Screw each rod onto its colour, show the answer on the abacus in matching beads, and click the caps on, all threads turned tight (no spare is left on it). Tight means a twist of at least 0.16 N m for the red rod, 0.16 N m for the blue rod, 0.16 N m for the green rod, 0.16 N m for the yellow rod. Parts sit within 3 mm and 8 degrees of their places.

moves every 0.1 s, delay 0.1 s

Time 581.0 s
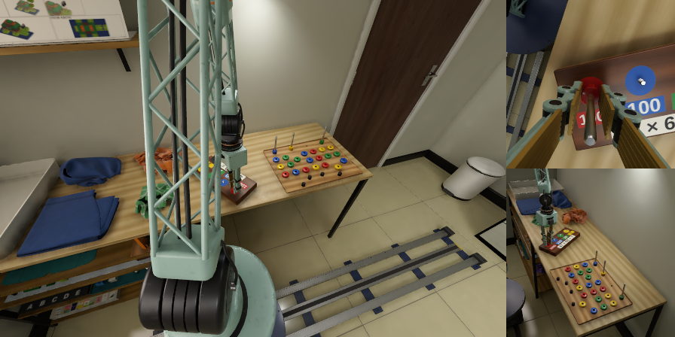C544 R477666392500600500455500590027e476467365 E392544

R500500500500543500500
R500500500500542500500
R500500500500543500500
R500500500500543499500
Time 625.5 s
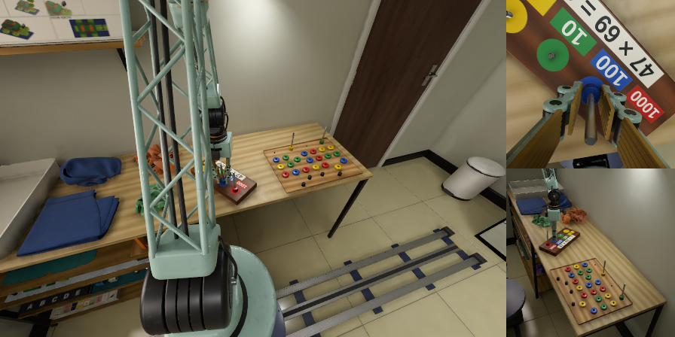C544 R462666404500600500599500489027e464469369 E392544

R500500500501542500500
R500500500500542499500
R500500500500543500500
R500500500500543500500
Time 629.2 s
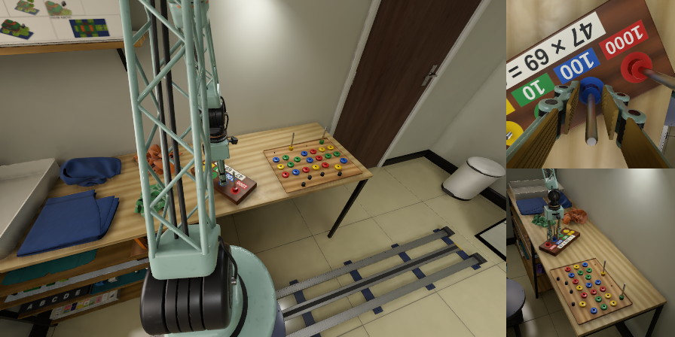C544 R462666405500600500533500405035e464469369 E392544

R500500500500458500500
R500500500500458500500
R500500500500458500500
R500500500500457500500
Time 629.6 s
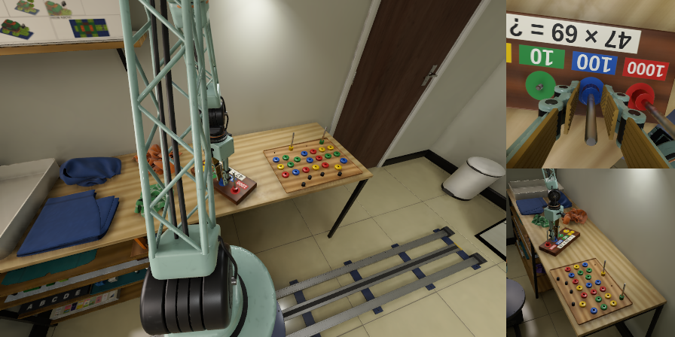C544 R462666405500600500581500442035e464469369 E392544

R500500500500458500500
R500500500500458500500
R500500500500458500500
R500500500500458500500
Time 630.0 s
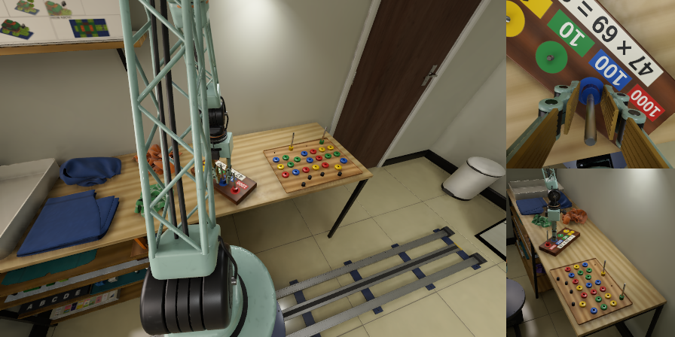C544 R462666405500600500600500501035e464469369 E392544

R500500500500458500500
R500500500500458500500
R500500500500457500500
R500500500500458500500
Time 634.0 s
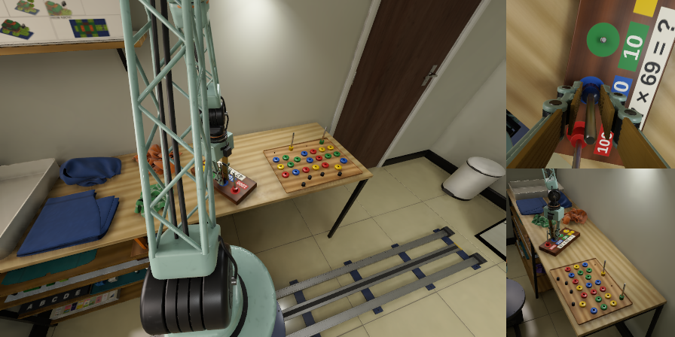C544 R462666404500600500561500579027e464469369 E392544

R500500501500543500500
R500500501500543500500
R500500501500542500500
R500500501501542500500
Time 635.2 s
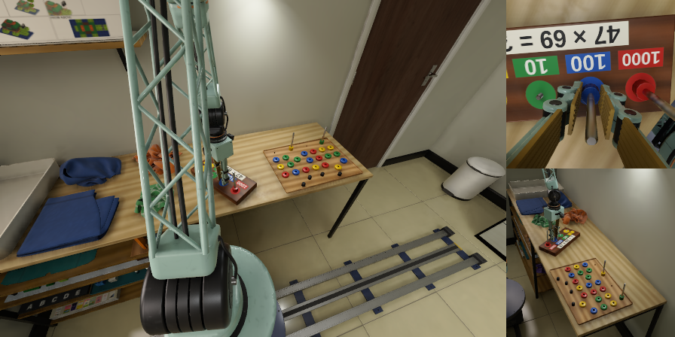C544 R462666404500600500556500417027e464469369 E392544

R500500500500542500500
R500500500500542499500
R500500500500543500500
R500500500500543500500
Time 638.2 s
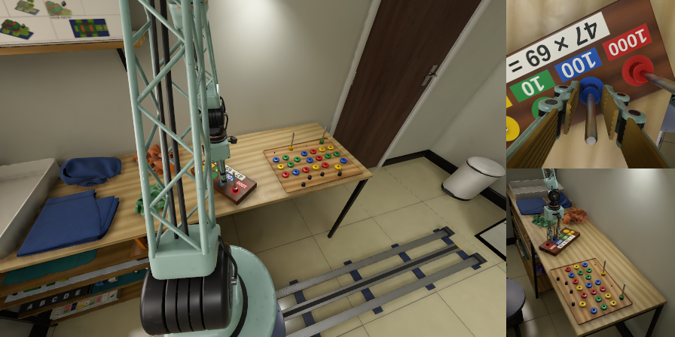C544 R462667404500600500540500408035e464469369 E392544

R500500500500458500500
R500500500499457500500
R500500500499458500500
R500500500500458500500
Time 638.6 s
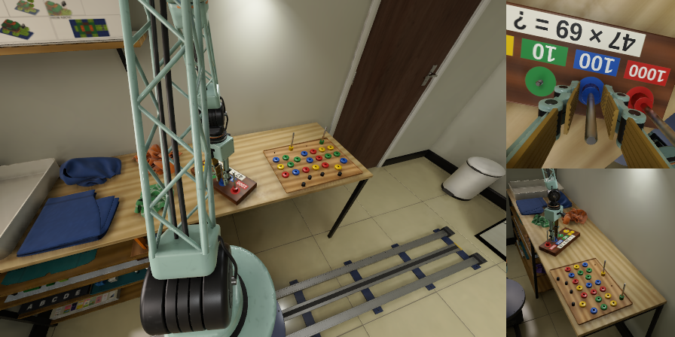C544 R462666404500600500586500449035e464469369 E392544

R501500500500458500500
R500500500500458500500
R500500500500458500500
R500500500500458500500
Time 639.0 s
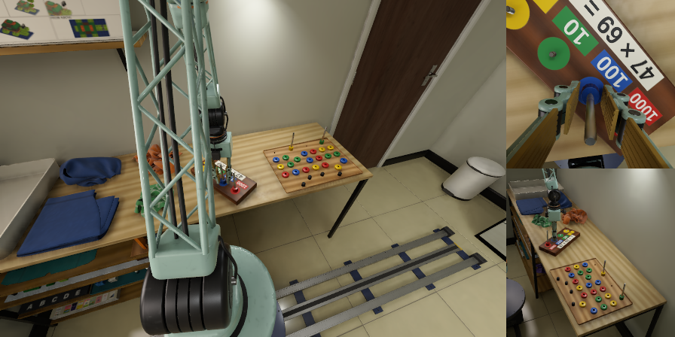C544 R462667404500600500600500508035e464469369 E392544

R500500500500457500500
R500500500500458500500
R500500500500458500500
R500500500500458500500
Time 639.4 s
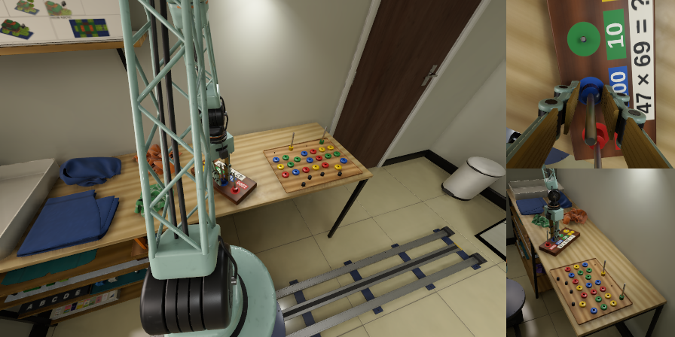C544 R462666404500600500576500565035e464469369 E392544

R500500500499458500500
R500500500500458500500
R500500500500458500500
R500500500500458500500
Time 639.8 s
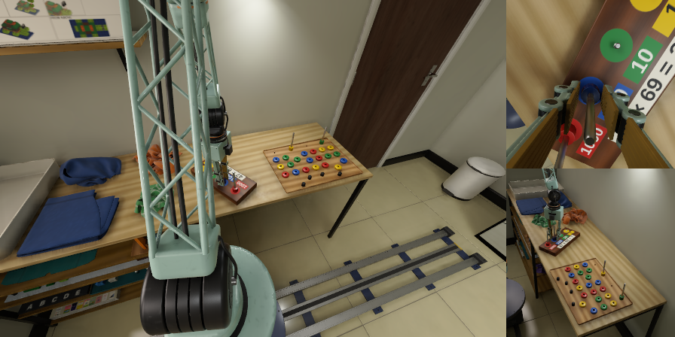C544 R462667404500600500524500597035e464469369 E392544

R500500500500457500500
R500500500500457500500
R500499500500458500500
R500500500500458500500
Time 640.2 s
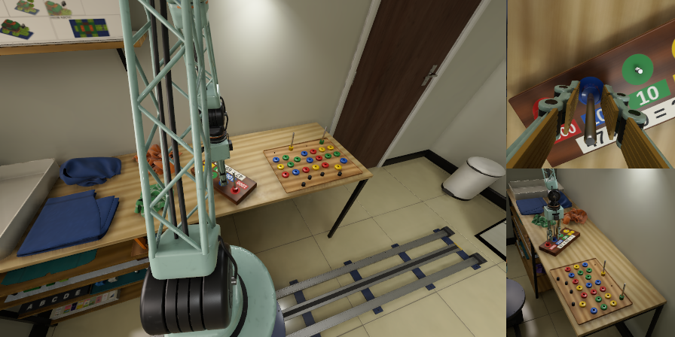C544 R462666404500600500462500593035e464469369 E392544

R500500500500458500500
R500500500499458500500
R500500500499463500500
R500500500500469500485
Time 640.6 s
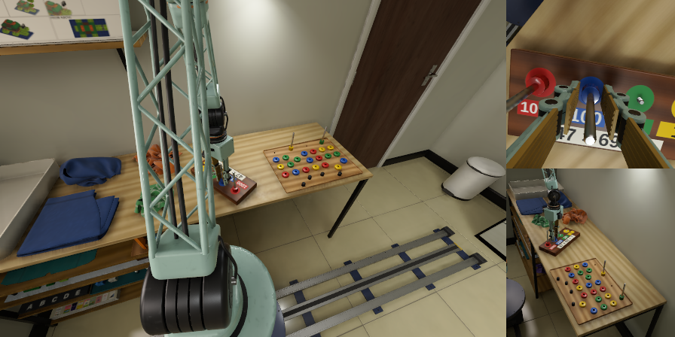C544 R462666404500600500416500554035e464469369 E392544

R501500500500478501500
R500500500500486500500
R500500500500493500500
hold
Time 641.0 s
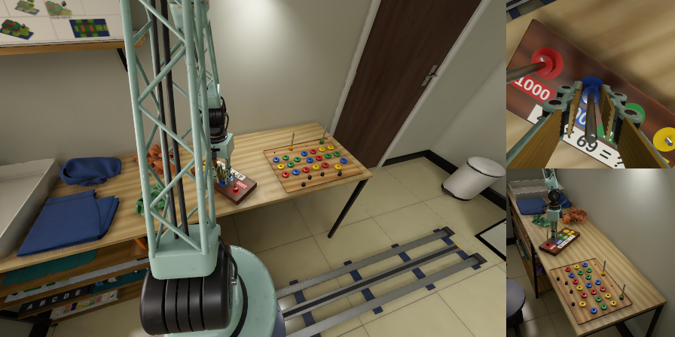C544 R462666404500600500402500521027e464469369 E392544

hold
R500500500500501500492
hold
hold
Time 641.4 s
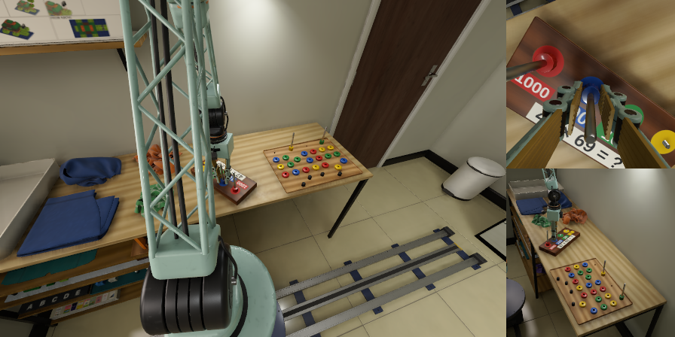C544 R462666404500600500402500519027e464469369 E392544

R500500500500517500500
R500500500500535500500
R500500500500543500500
R500500500500542500500
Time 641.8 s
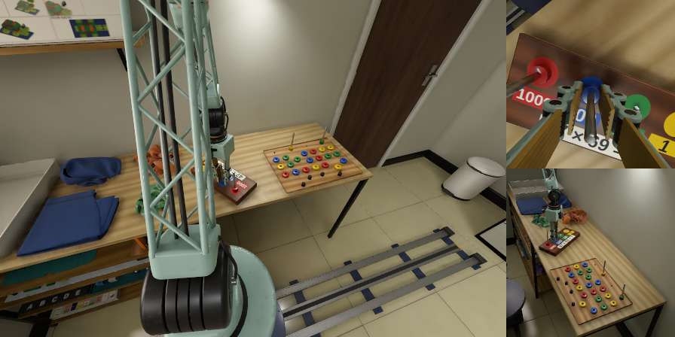C544 R462666404500600500413500549027e464469369 E392544

R500500500500542500500
R500500500500543500500
R500500500500543500500
R500500500500542500500
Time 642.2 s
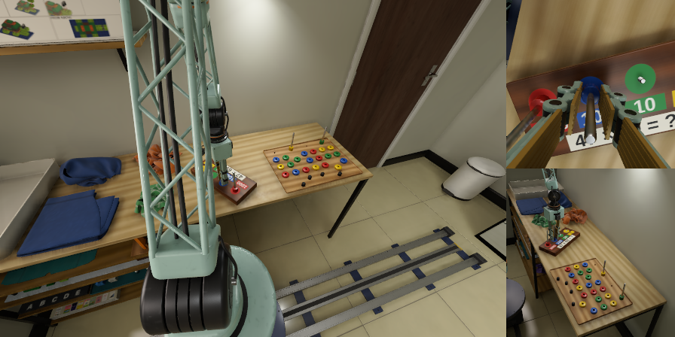C544 R462666404500600500459500591027e464469369 E392544

R500500500500542500500
R500500500500543500500
R500500500500543500500
R500500500500542500500
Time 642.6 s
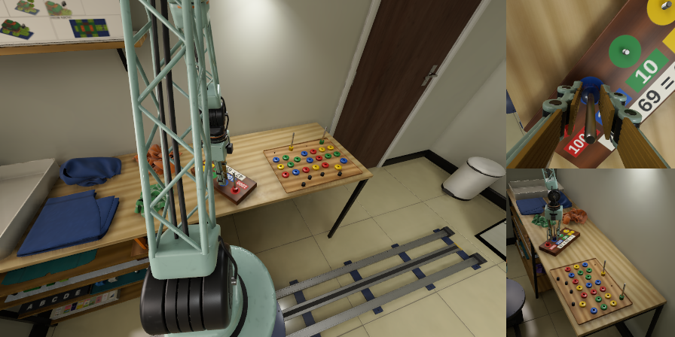C544 R462666404500600500520500598027e464469369 E392544

R500500500500542499500
R500500500500543500500
R500500500500543500500
R500500500500543500500
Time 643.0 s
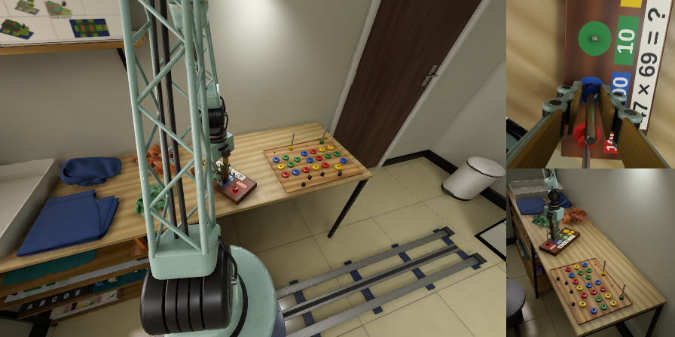C544 R462666404500600500573500568027e464469369 E392544

R500500501500543500500
R500500501500543500500
R500500500501543500500
R500500501500542500500
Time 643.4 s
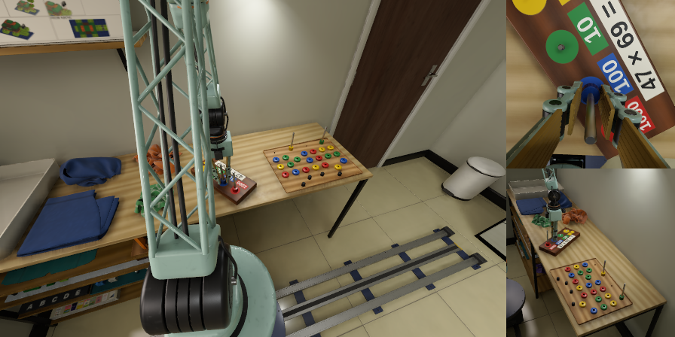C544 R462666404500600500599500512027e464469369 E392544

R500500501500542500500
R500500501500543500500
R500500500501543500500
R501500500501543500500
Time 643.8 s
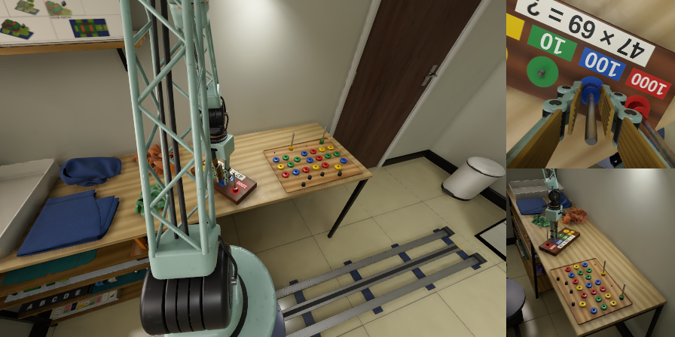C544 R462667404500600499588500452027e464470369 E392544

R500500500500543500500
R500500500500543500500
R500500500500542500500
R501500500500542500500
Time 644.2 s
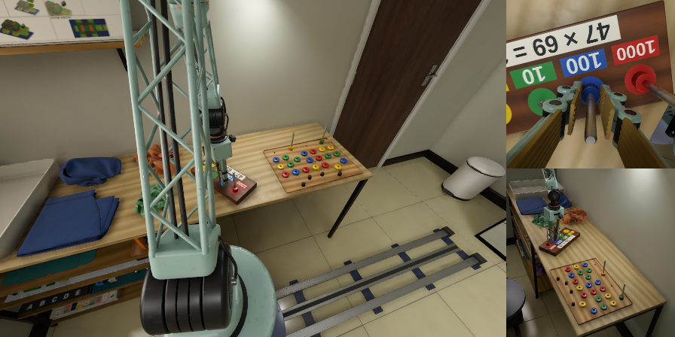C544 R462667404500600500543500409027e464469369 E392544

R501500500500543500500
R501500500500543500500
R500500500500543499500
R500500500500542499500
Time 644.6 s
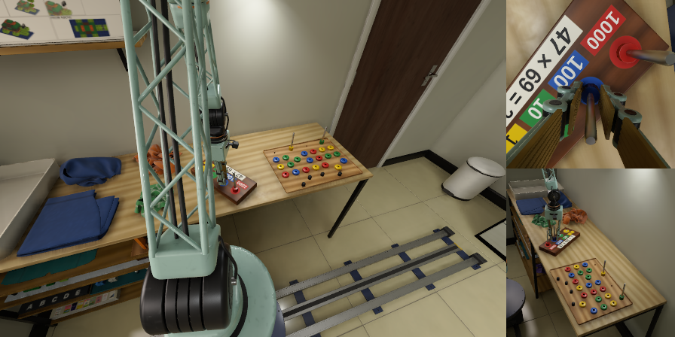C544 R462667404500600500482500402027e465469369 E392544

R500500500500542500500
R500500500500543501500
R500500500500544501500
R500500500500543499500
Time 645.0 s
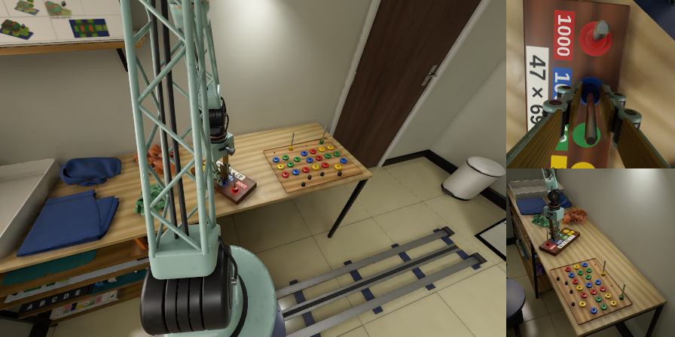C544 R462667404499600500427499431027e464469369 E392544

R500500500500537499510
R500500500500522500508
hold
hold
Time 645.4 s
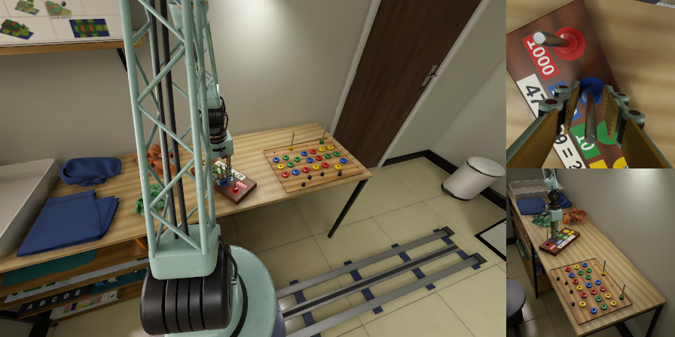C544 R462667404500600500405500468035e464469369 E392544

hold
hold
R500500500500483500500
R500500500500465500500
R500500500500457500500
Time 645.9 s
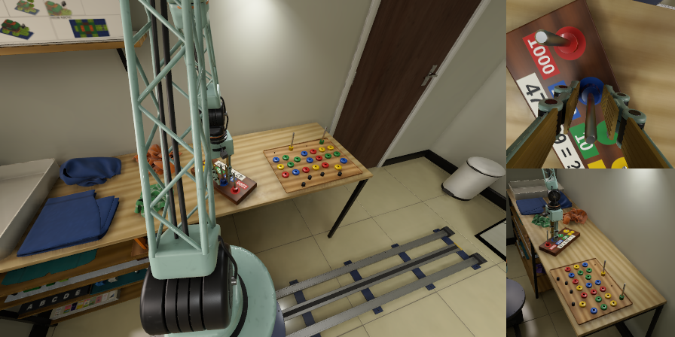C544 R462667404500600500409500459035e464469369 E392544

R500500500500457500500
R500500500500457500500
R500500500500457500500
R500500500500458500500
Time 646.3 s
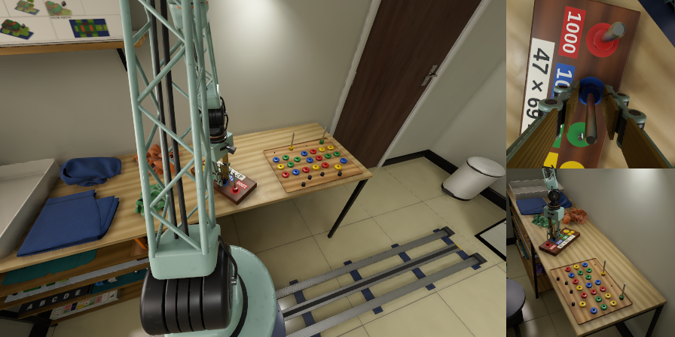C544 R462667404500600500450500413035e464469369 E392544

R500500500500458500500
R500500500500457500500
R500500500500458500500
R500500500499458500500
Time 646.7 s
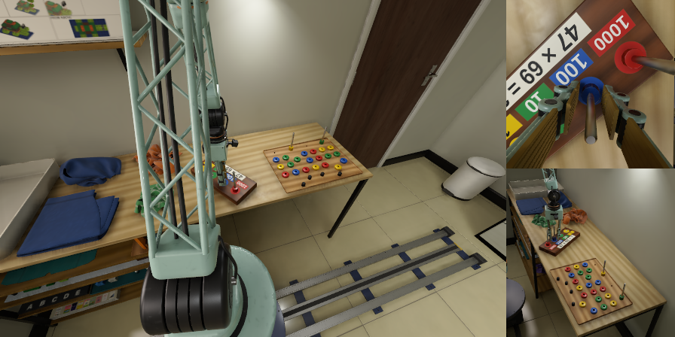C544 R462667404500600500511500401035e464469369 E392544

R500500500499458500500
R500500500500458500500
R501500500500457500500
R500500500500457500500
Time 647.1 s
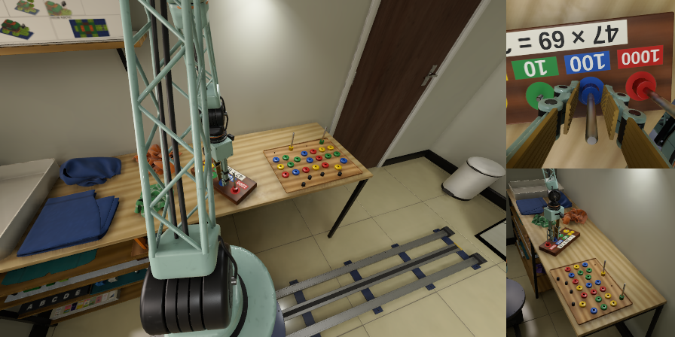C544 R462667404500600500567500425035e464470369 E392544

R500501500500458500500
R500500500500458500500
R500500500500457500500
R500500500500459500500
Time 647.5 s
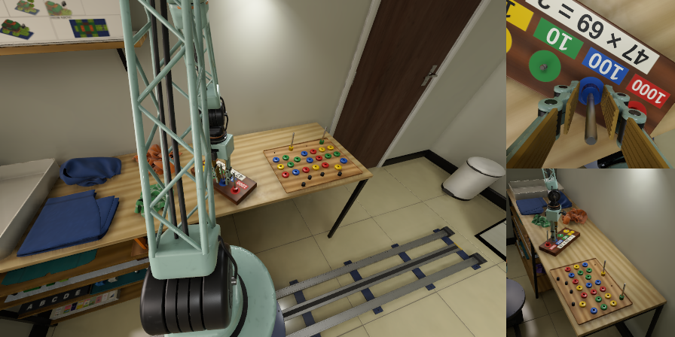C544 R462667404500600500598500479035e464470369 E392544

R500500500500465500500
R500500500500472500464
R500500500500481500500
R500500500500489500500
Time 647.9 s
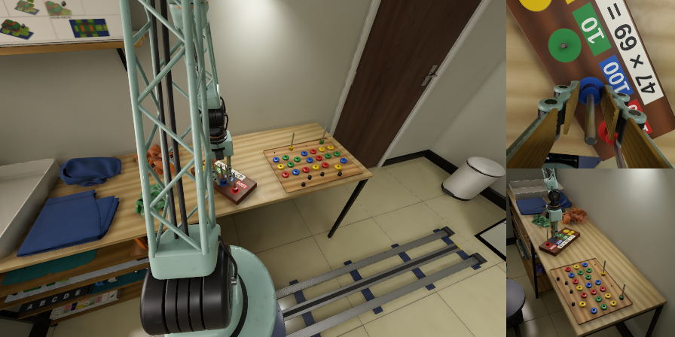C544 R462667404500600500595500531035e464469369 E392544

R500500500500495500500
hold
hold
hold
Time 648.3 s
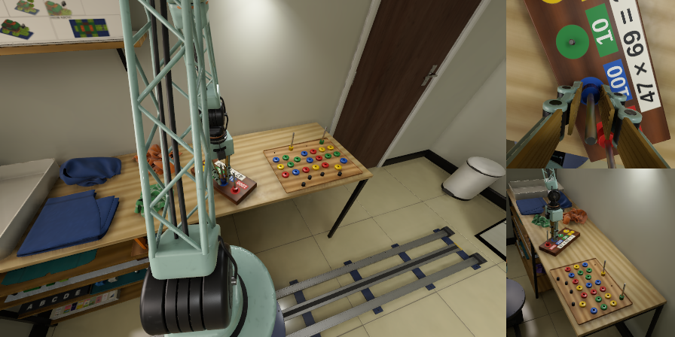C544 R462667404500600500591500541027e464469369 E392544

hold
R500500500500517500500
R500500500500534500500
R500500500500542500500
R500500500500542500500
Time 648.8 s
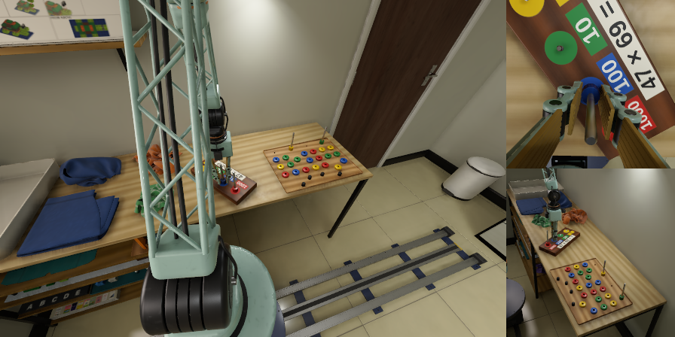C544 R462667404500600500600500510027e464470369 E392544

R500500500500542500500
R500500500500542500500
R500500500500542500500
R500500500500542500500
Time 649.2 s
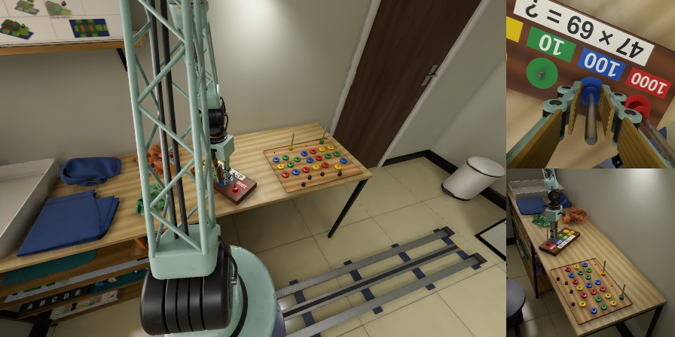C544 R462667404500600500587500450027e464470369 E392544

R500500500500542500500
R500500500500542500500
R500500500500543500500
R500500500500542500500
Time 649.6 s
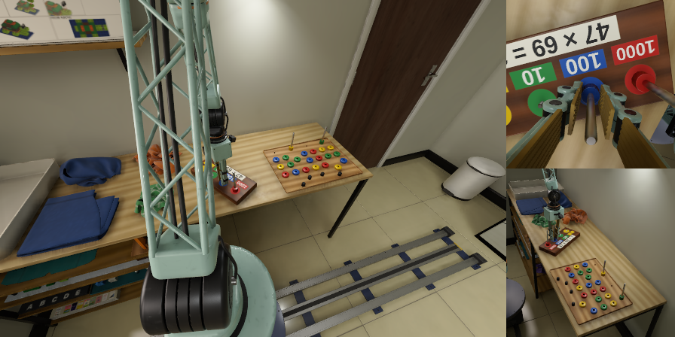C544 R462667404500600500542500409027e464470369 E392544

R500500500500542500500
R500500500500542500500
R500500500500542500500
R500500500500542500500
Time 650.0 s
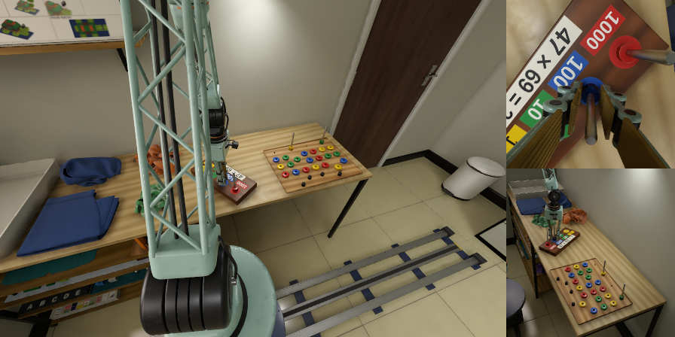C544 R462667404500600500481500402027e464470369 E392544

R500500500500542500500
R500500500500542500500
R500500500500542500500
R500500500500543500500
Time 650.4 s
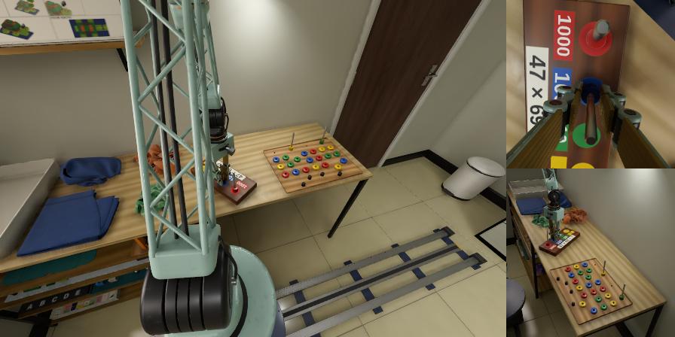C544 R462667404500600500428500431026e464470369 E392544

R500500500500537500500
R500500500500520500500
hold
R500500500500501500500
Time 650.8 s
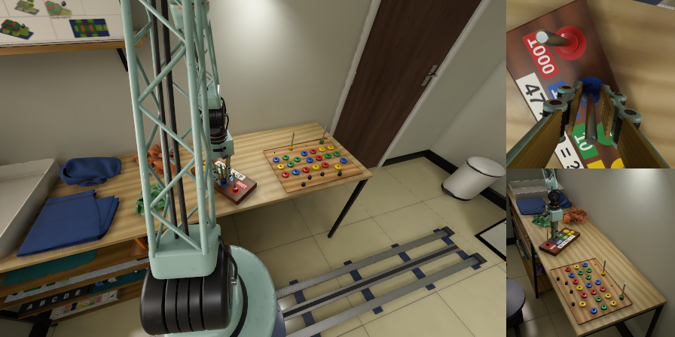C544 R462667404500600500406500465027e464470369 E392544

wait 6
R500500500500501500510
R500500500500501500508
hold
hold
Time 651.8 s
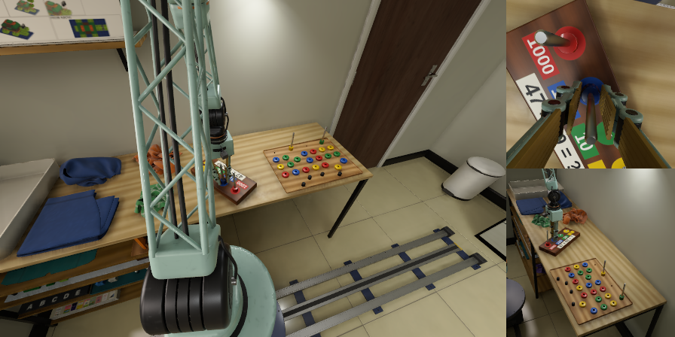C544 R462667404500600500406500466034e464470369 E392544

hold
hold
R500500500500488500500
R500500500500475500500
R500500500500470500500
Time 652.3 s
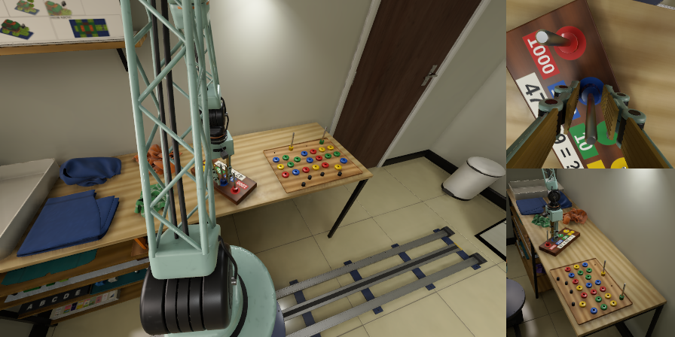C544 R462667404500600500408500460035e464470369 E392544

R500500500500470500500
R500500500500470500500
R500500500500471500500
R500500500500475500500
